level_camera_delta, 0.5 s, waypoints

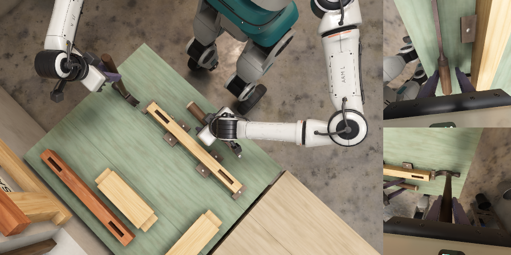R -238 916 364, 28 92 29, -73 0 69, 33. L 52 1125 255, -20 94 27, -69 6 -72, 52. Base. Camera 1144, 0 98 21, 100 0 0

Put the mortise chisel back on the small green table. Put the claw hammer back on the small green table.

R550520560492501507490 L500475500500500500500 B500500500
